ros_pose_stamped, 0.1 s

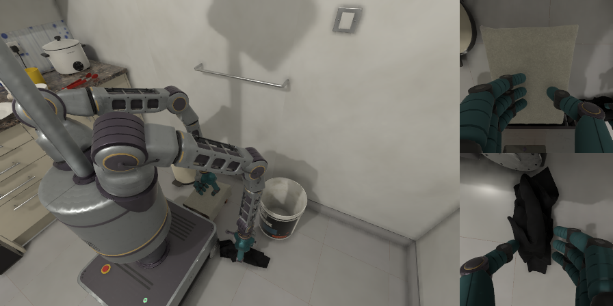R 320 -436 93, -1 1 -100, 99 16 -1, 84, tips 0 -58 232, 37 55 235, 0 55 235, -37 55 235. L 528 -38 229, -1 0 -100, 0 -100 0, 50, tips 0 41 232, 37 -37 235, 0 -37 235, -37 -37 235. Camera -192 -674 1507, 62 37 -69, 49 -87 -4
right_pose: {position: {x: 0.3196, y: -0.4361, z: 0.0931}, orientation: {x: -0.648, y: -0.761, z: -0.001, w: 0.007}}
right_gripper: {position: 0.0840}
right_thumb: {thumb_x: 0.0000, thumb_y: -0.0578, thumb_z: 0.2317}
right_index: {index_x: 0.0368, index_y: 0.0545, index_z: 0.2349}
right_middle: {middle_x: 0.0000, middle_y: 0.0545, middle_z: 0.2349}
right_ring: {ring_x: -0.0368, ring_y: 0.0545, ring_z: 0.2349}
left_pose: {position: {x: 0.5278, y: -0.0378, z: 0.2293}, orientation: {x: -1.000, y: 0.000, z: 0.006, w: 0.001}}
left_gripper: {position: 0.0497}
left_thumb: {thumb_x: 0.0000, thumb_y: 0.0406, thumb_z: 0.2316}
left_index: {index_x: 0.0368, index_y: -0.0374, index_z: 0.2345}
left_middle: {middle_x: 0.0000, middle_y: -0.0374, middle_z: 0.2345}
left_ring: {ring_x: -0.0368, ring_y: -0.0374, ring_z: 0.2345}

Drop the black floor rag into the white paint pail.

right_pose: {position: {x: 0.3192, y: -0.4360, z: 0.0635}, orientation: {x: -0.648, y: -0.761, z: -0.002, w: -0.002}}
right_thumb: {thumb_x: 0.0000, thumb_y: -0.0576, thumb_z: 0.2321}
right_index: {index_x: 0.0369, index_y: 0.0549, index_z: 0.2350}
right_middle: {middle_x: 0.0000, middle_y: 0.0549, middle_z: 0.2350}
right_ring: {ring_x: -0.0369, ring_y: 0.0549, ring_z: 0.2350}
left_pose: {position: {x: 0.5278, y: -0.0378, z: 0.2155}, orientation: {x: -1.000, y: 0.000, z: 0.002, w: 0.000}}
left_gripper: {position: 0.0500}
left_thumb: {thumb_x: 0.0000, thumb_y: 0.0405, thumb_z: 0.2317}
left_index: {index_x: 0.0369, index_y: -0.0378, index_z: 0.2346}
left_middle: {middle_x: 0.0000, middle_y: -0.0378, middle_z: 0.2346}
left_ring: {ring_x: -0.0369, ring_y: -0.0378, ring_z: 0.2346}
